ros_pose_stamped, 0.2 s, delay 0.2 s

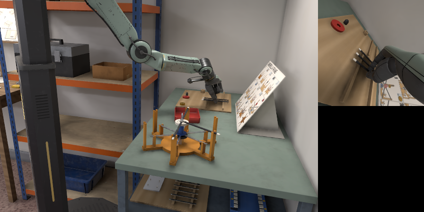R 784 -67 36, 31 -17 -93, 73 67 12, 0, tips 19 46 148, 22 66 150, 8 53 79, -13 50 71. Base. Camera -207 -1142 470, 47 82 -32, 87 -49 3
pose: {position: {x: 0.7840, y: -0.0675, z: 0.0358}, orientation: {x: 0.406, y: 0.896, z: -0.013, w: 0.181}}
gripper: {position: 0.0000}
thumb: {thumb_x: 0.0190, thumb_y: 0.0460, thumb_z: 0.1483}
index: {index_x: 0.0222, index_y: 0.0661, index_z: 0.1503}
middle: {middle_x: 0.0082, middle_y: 0.0526, middle_z: 0.0789}
ring: {ring_x: -0.0132, ring_y: 0.0497, ring_z: 0.0708}
base: {forward: 0.0000, left: 0.0000, turn_left: 0.000}

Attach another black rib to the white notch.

pose: {position: {x: 0.7842, y: -0.0677, z: 0.0594}, orientation: {x: 0.405, y: 0.896, z: -0.013, w: 0.180}}
thumb: {thumb_x: 0.0203, thumb_y: 0.0575, thumb_z: 0.1448}
index: {index_x: 0.0241, index_y: 0.0538, index_z: 0.1460}
middle: {middle_x: 0.0082, middle_y: 0.0536, middle_z: 0.0763}
ring: {ring_x: -0.0132, ring_y: 0.0502, ring_z: 0.0685}
base: {forward: 0.0003, left: 0.0000, turn_left: 0.000}
